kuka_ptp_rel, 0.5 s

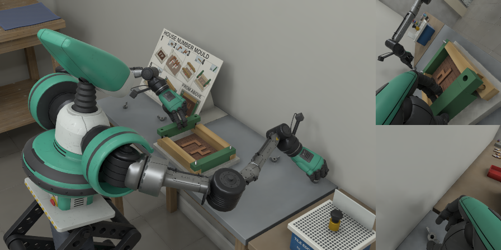R joints 81 43 -67 71 30 -78 112, 724 -374 45, 43 9 -90, 25 -97 3, 20, tips 15 22 124, 15 71 125, 6 43 74, -10 40 66, -21 39 59. L joints 73 62 -61 116 103 -55 -52, 483 104 81, 27 -16 -95, 3 99 -16, 23, tips 15 -27 124, 25 -64 125, 6 -65 125, -10 -43 56, -22 -42 51. Torso joints 182. Base. Camera -400 -1175 1089, 49 68 -55, 81 -59 0

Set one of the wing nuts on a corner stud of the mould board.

R: PTP_REL {A1 -1.84, A2 -1.44, A3 -0.23, A4 -2.80, A5 -1.40, A6 2.55, A7 1.01}
R: GRIP(19.9)
L: PTP_REL {A1 -0.95, A2 -0.08, A3 -0.35, A4 -0.26, A5 -0.47, A6 0.77, A7 -0.71}
L: GRIP(8.4)
